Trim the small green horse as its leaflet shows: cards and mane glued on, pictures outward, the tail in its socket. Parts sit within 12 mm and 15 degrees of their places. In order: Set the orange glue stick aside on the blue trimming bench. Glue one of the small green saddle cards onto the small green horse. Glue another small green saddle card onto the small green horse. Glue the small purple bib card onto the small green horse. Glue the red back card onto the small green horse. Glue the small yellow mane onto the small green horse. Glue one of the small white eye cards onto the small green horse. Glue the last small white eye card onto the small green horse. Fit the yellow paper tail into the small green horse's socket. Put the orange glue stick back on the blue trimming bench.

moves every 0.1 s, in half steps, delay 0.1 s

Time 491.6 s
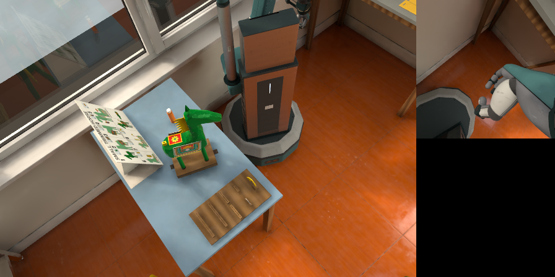C562 R575844597461587469568550554014t517526606i518567608m506543574e531720556

hold
hold
hold
hold
hold
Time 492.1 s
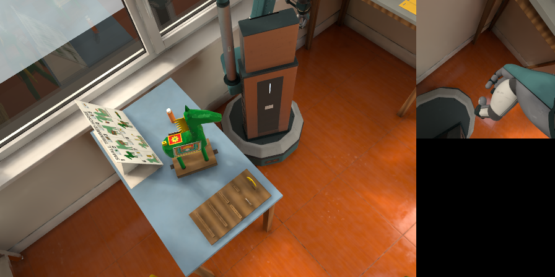C562 R575844597461587469568550554014t517526606i518567608m506543574e531720556

hold
hold
hold
hold
hold
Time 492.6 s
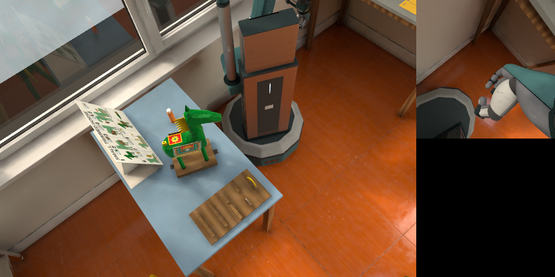C562 R575844597461587469568550554014t517526606i518567608m506543574e531720556

hold
hold
hold
hold
hold
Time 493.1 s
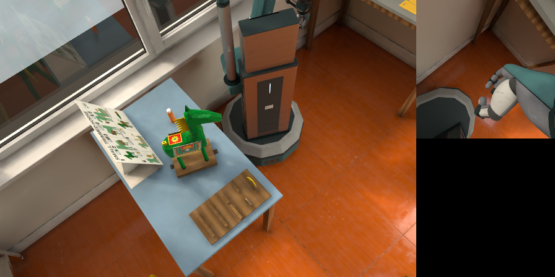C562 R575844597461587469568550554014t517526606i518567608m506543574e531720556

hold
hold
hold
hold
hold
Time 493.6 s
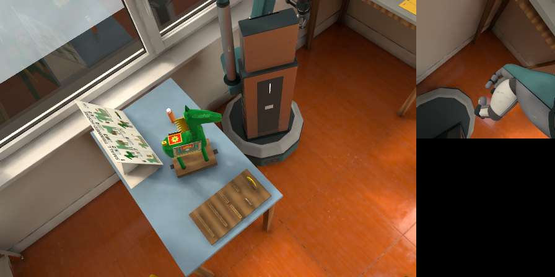C562 R575844597461587469568550554014t517526606i518567608m506543574e531720556

hold
hold
hold
hold
hold
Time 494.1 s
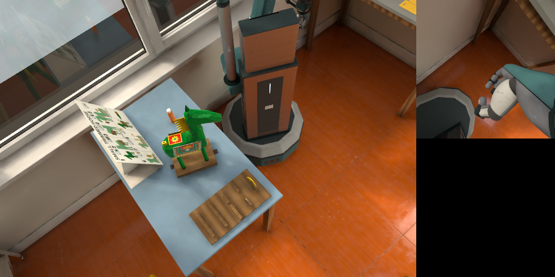C562 R575844597461587469568550554014t517526606i518567608m506543574e531720556

hold
hold
hold
hold
hold
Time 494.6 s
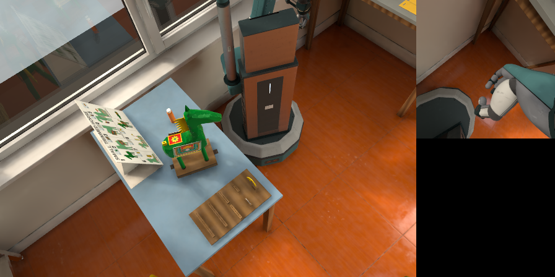C562 R575844597461587469568550554014t517526606i518567608m506543574e531720556

hold
hold
hold
hold
hold
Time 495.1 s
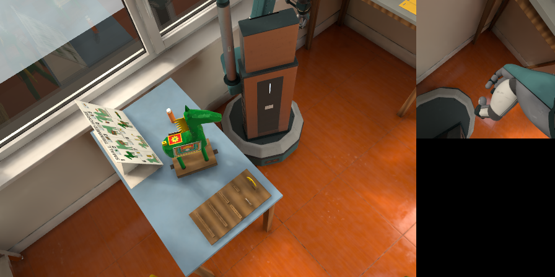C562 R575844597461587469568550554014t517526606i518567608m506543574e531720556

hold
hold
hold
hold
hold
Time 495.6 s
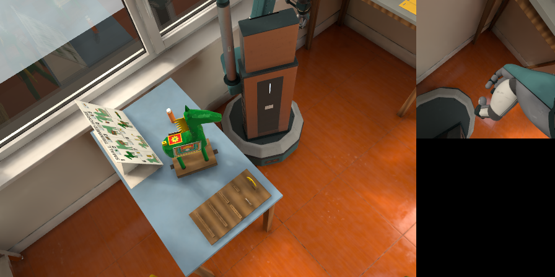C562 R575844597461587469568550554014t517526606i518567608m506543574e531720556

hold
hold
hold
hold
hold
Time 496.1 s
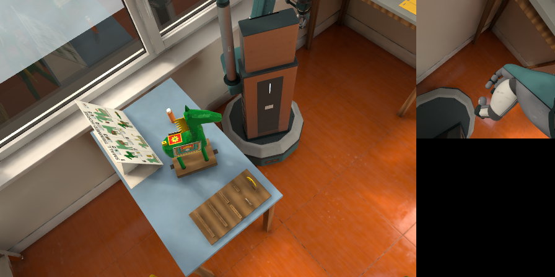C562 R575844597461587469568550554014t517526606i518567608m506543574e531720556

hold
hold
hold
hold
hold
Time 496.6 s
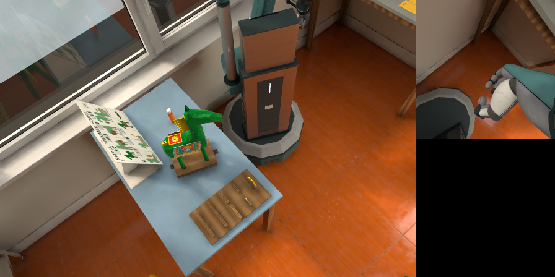C562 R575844597461587469568550554014t517526606i518567608m506543574e531720556

hold
hold
hold
hold
hold
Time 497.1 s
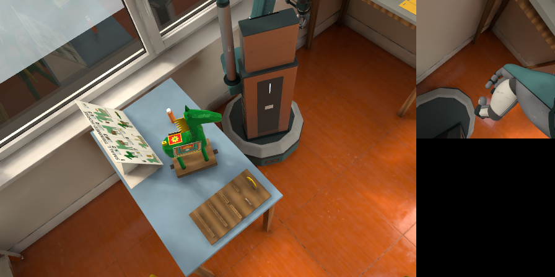C562 R575844597461587469568550554014t517526606i518567608m506543574e531720556

hold
hold
hold
hold
hold
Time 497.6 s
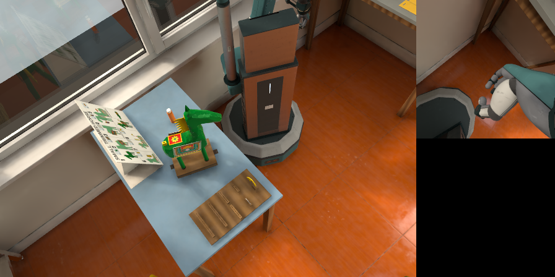C562 R575844597461587469568550554014t517526606i518567608m506543574e531720556

hold
hold
hold
hold
hold
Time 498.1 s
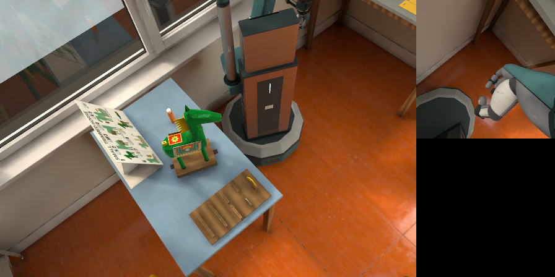C562 R575844597461587469568550554014t517526606i518567608m506543574e531720556

hold
hold
hold
hold
hold
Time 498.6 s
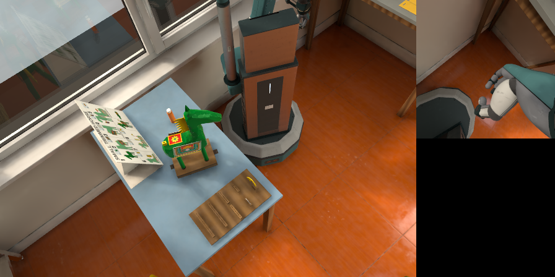C562 R575844597461587469568550554014t517526606i518567608m506543574e531720556

hold
hold
hold
hold
hold
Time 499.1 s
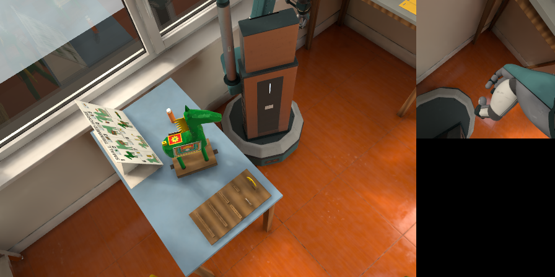C562 R575844597461587469568550554014t517526606i518567608m506543574e531720556

hold
hold
hold
hold
hold
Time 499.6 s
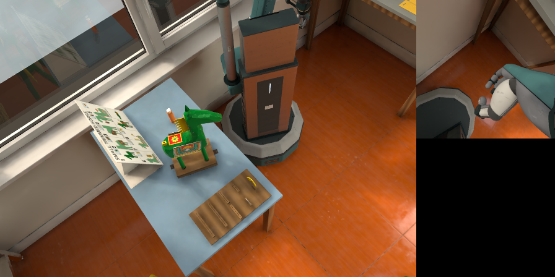C562 R575844597461587469568550554014t517526606i518567608m506543574e531720556

hold
hold
hold
hold
hold
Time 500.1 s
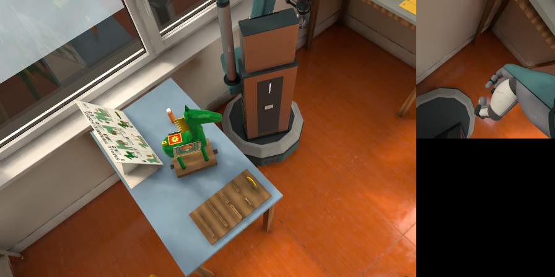C562 R575844597461587469568550554014t517526606i518567608m506543574e531720556

hold
hold
hold
hold
hold
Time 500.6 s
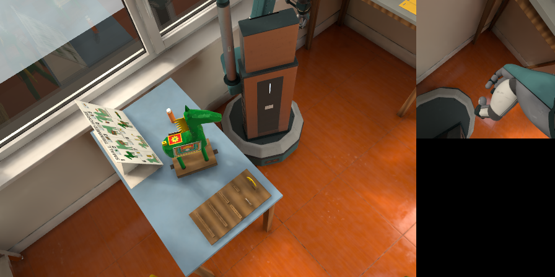C562 R575844597461587469568550554014t517526606i518567608m506543574e531720556

hold
hold
hold
hold
hold
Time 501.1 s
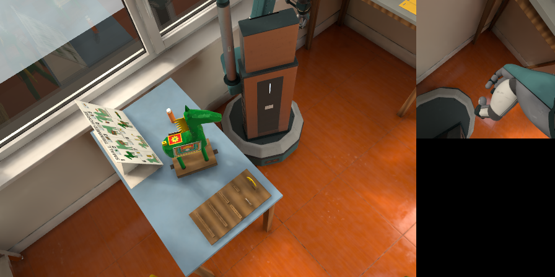C562 R575844597461587469568550554014t517526606i518567608m506543574e531720556

hold
hold
hold
hold
hold
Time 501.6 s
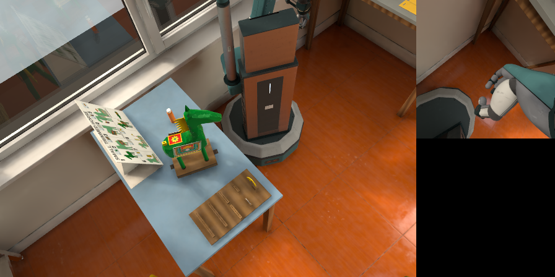C562 R575844597461587469568550554014t517526606i518567608m506543574e531720556

hold
hold
hold
hold
hold
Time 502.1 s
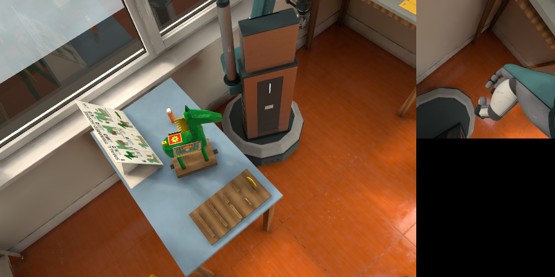C562 R575844597461587469568550554014t517526606i518567608m506543574e531720556

hold
hold
hold
hold
hold
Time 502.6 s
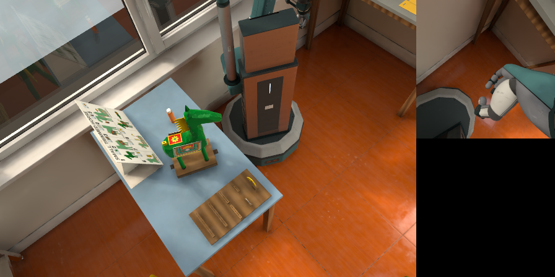C562 R575844597461587469568550554014t517526606i518567608m506543574e531720556

hold
hold
hold
hold
hold
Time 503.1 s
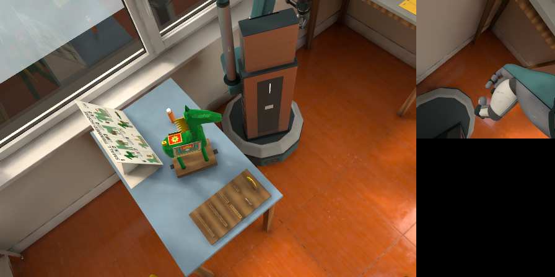C562 R575844597461587469568550554014t517526606i518567608m506543574e531720556

hold
hold
hold
hold
hold
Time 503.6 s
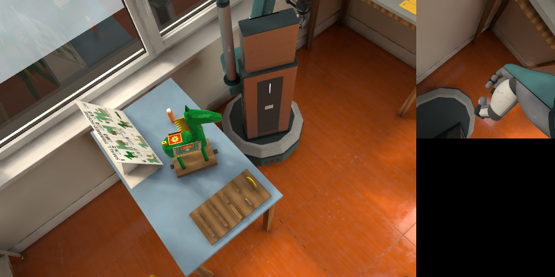C562 R575844597461587469568550554014t517526606i518567608m506543574e531720556

hold
hold
hold
hold
hold
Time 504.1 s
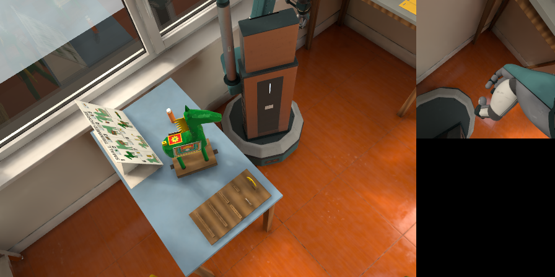C562 R575844597461587469568550554014t517526606i518567608m506543574e531720556

hold
hold
hold
hold
hold
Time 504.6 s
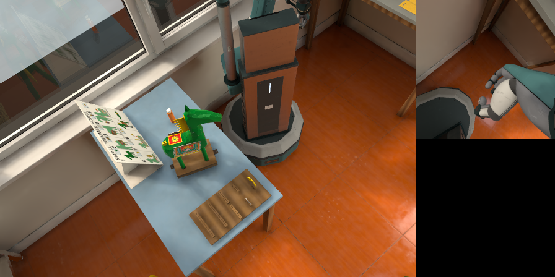C562 R575844597461587469568550554014t517526606i518567608m506543574e531720556

hold
hold
hold
hold
hold
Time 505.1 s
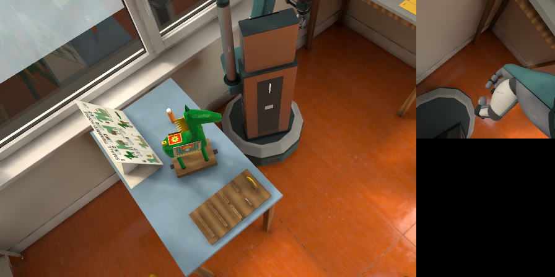C562 R575844597461587469568550554014t517526606i518567608m506543574e531720556

hold
hold
hold
hold
hold
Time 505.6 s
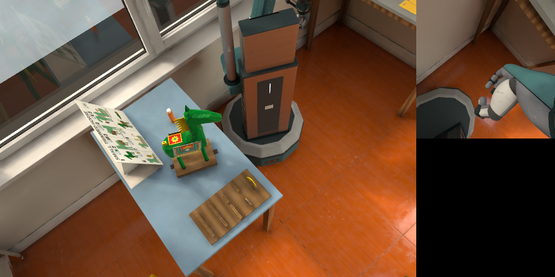C562 R575844597461587469568550554014t517526606i518567608m506543574e531720556

hold
hold
hold
hold
hold
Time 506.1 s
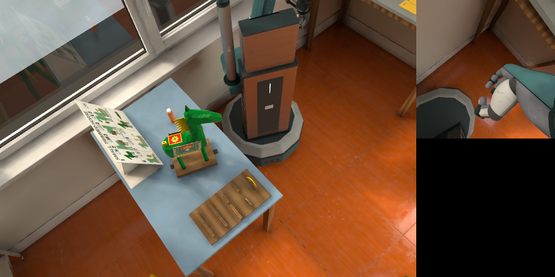C562 R575844597461587469568550554014t517526606i518567608m506543574e531720556

hold
hold
hold
hold
hold
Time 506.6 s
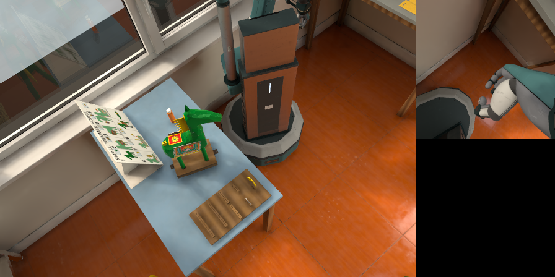C562 R575844597461587469568550554014t517526606i518567608m506543574e531720556

hold
hold
hold
hold
hold
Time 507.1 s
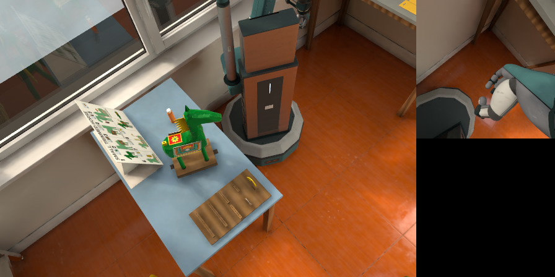C562 R575844597461587469568550554014t517526606i518567608m506543574e531720556

hold
hold
hold
hold
hold
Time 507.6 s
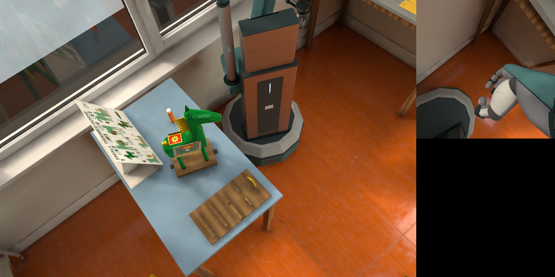C562 R575844597461587469568550554014t517526606i518567608m506543574e531720556

hold
hold
hold
hold
hold
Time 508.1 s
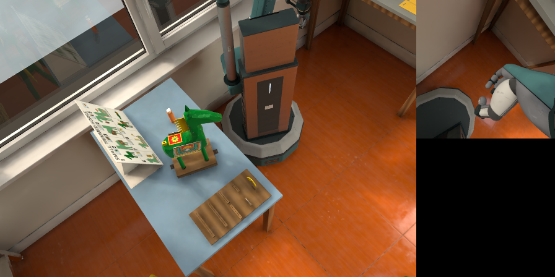C562 R575844597461587469568550554014t517526606i518567608m506543574e531720556

hold
hold
hold
hold
hold
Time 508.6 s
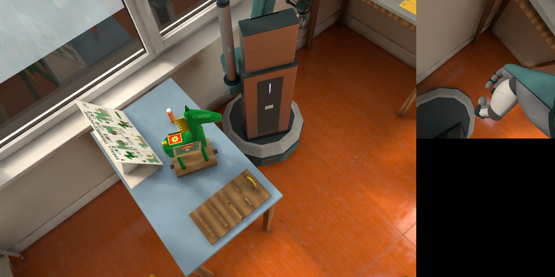C562 R575844597461587469568550554014t517526606i518567608m506543574e531720556

hold
hold
hold
hold
hold
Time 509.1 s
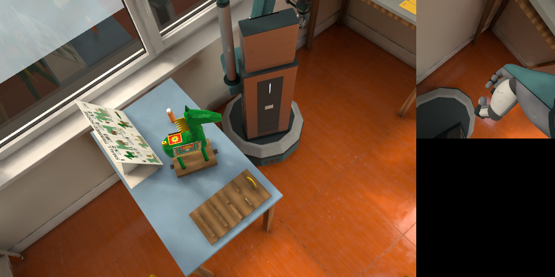C562 R575844597461587469568550554014t517526606i518567608m506543574e531720556

hold
hold
hold
hold
hold
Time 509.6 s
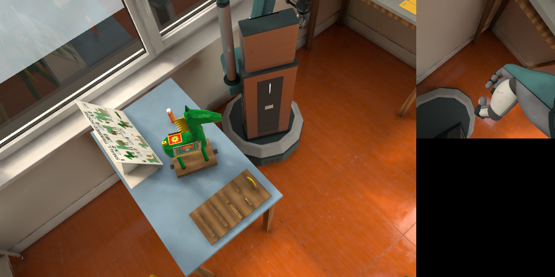C562 R575844597461587469568550554014t517526606i518567608m506543574e531720556

hold
hold
hold
hold
hold
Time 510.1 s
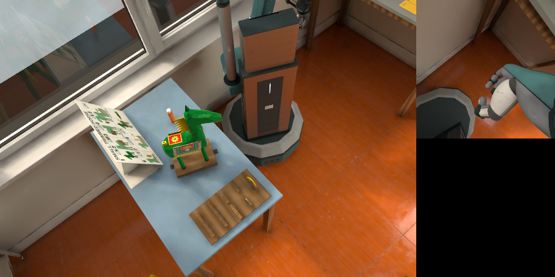C562 R575844597461587469568550554014t517526606i518567608m506543574e531720556

hold
hold
hold
hold
hold
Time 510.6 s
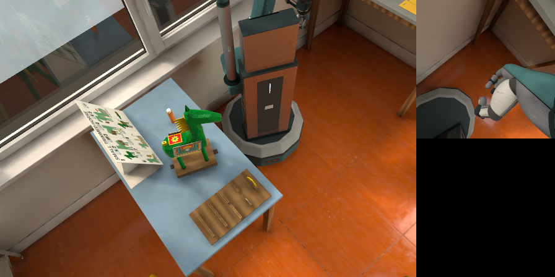C562 R575844597461587469568550554014t517526606i518567608m506543574e531720556

hold
hold
hold
hold
hold
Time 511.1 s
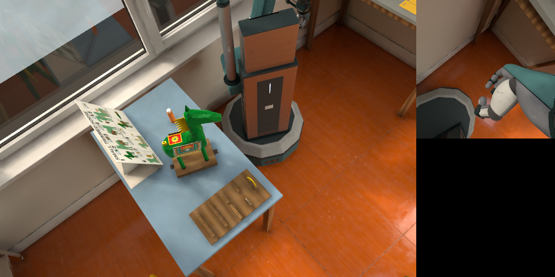C562 R575844597461587469568550554014t517526606i518567608m506543574e531720556

hold
hold
hold
hold
hold
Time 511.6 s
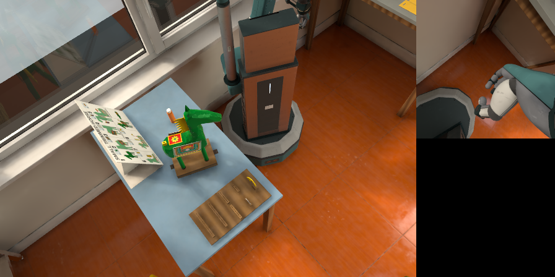C562 R575844597461587469568550554014t517526606i518567608m506543574e531720556

hold
hold
B500500501
B498500507
B494500519
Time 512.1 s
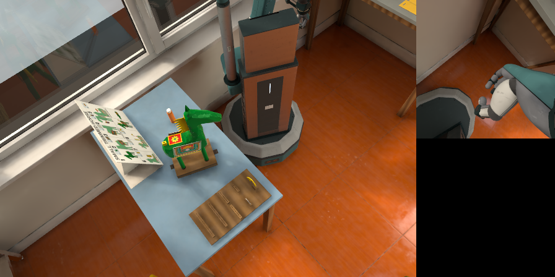C562 R575844597461587469567550554014t517526606i518567608m506543574e531720557

B488500534
B484499547
R498500500 B480499558
R498500500 B478499565
B476498570
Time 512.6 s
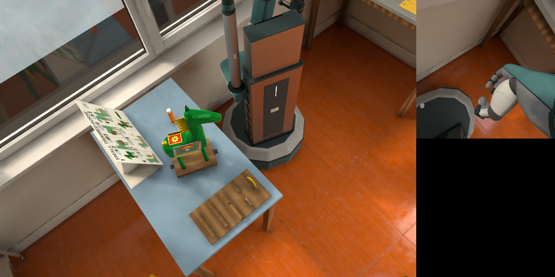C562 R565845597467587463558550564014t517526606i518567608m506543574e529720551

B476498573
B476498570
B478499564
B480499556
B484499547
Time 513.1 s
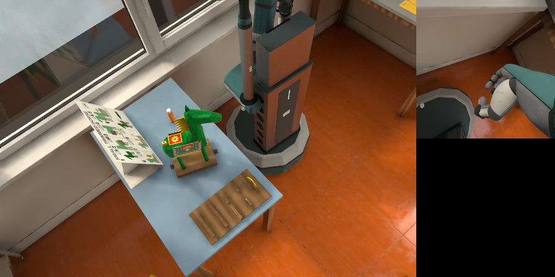C562 R551844594477587455539550577014t517526606i518567608m506543574e527720540

B488499534
B493500519
B497500506
R500500502 B494500501
B487500502
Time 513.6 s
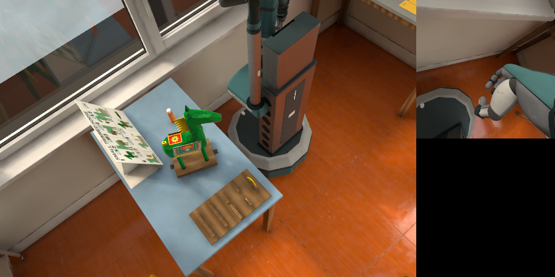C562 R546844592481587454532550580014t517526606i518567608m506543574e528720535

B478500503
B470500504
B463500505
B456499507
B449499508
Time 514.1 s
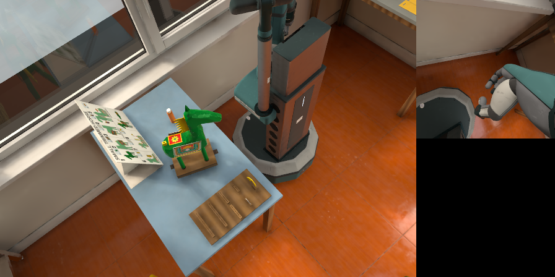C562 R555844581482587453531550581014t517526606i518567608m506543574e536720525

B444499506
B440500507
B436499508
B433499511
B431499510
